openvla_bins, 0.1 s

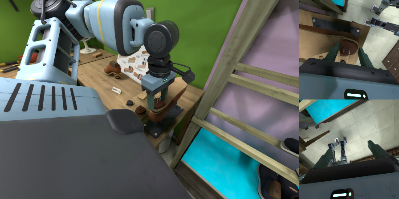R 368 212 -63, 0 74 67, 58 55 -60, 110. L 30 9 379, 0 74 68, -70 48 -52, 59. Base. Head 55 42. Camera 425, 0 -74 -67

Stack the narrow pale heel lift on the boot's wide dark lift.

128 128 128 128 128 128 255 128 126 126 128 128 128 136 128 128 128 128 128
